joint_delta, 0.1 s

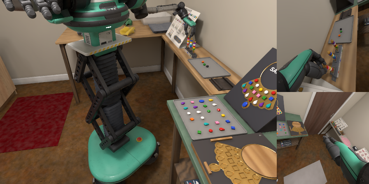R joints 66 111 -33 127 103 -76 25, 342 -377 1263, 0 0 -100, 100 0 0, 30, tips 55 104 74, 27 143 97, 5 153 102, -18 145 97, -40 123 85. L joints -48 36 76 72 90 -74 -67, 60 726 918, 0 0 -100, -99 -11 0, 4, tips 15 -36 124, 21 -59 126, 4 -52 124, -12 -51 122, -28 -52 109. Torso joints 352. Base. Camera 799 -507 1334, -62 57 -55, 70 72 -4

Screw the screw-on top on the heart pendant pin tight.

R500499501500499499501499t500500500i500500500m500500499r500500500l500500500 L517576483383544400312496t502490497i499510497m500500500r500500500l500500500 B500500500
